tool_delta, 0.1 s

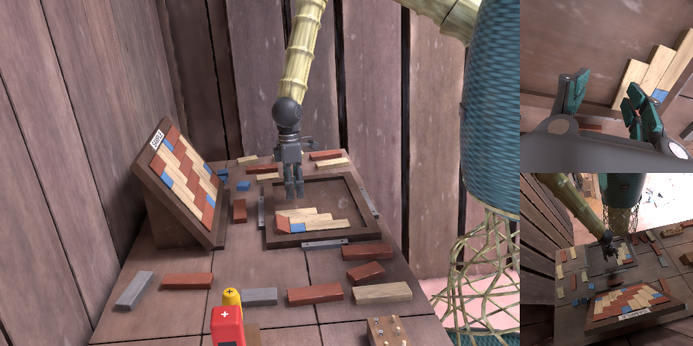R 44 566 1096, 1 99 -12, 2 -12 -99, 65. Base. Camera 642, -4 42 91, 99 10 0

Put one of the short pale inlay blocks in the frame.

R484451495503500499502
